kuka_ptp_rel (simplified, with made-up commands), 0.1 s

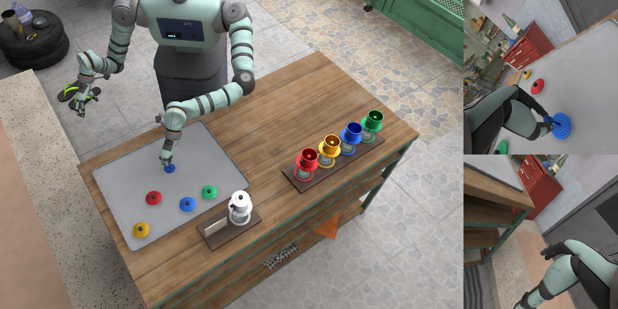R joints 14 22 21 137 64 -132 66, 425 -368 794, 0 0 -100, 94 -33 0, 81, tips 13 -10 103, 18 89 104, 3 90 105. L joints 85 32 -62 74 68 -78 73, 675 34 811, 0 0 -100, -98 19 0, 2, tips 12 -27 104, 14 -47 105, 6 -37 57. Torso joints 148. Base. Camera 1401 357 1961, -57 -6 -82, -12 99 0

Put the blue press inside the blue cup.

L: PTP_REL {A1 0.13, A2 1.30, A3 0.40, A4 1.63, A5 0.89, A6 -1.34, A7 0.93}
L: GRIP(0.0)
L: SET_middle({middle_x 0.0, middle_y 0.0, middle_z -1.5})
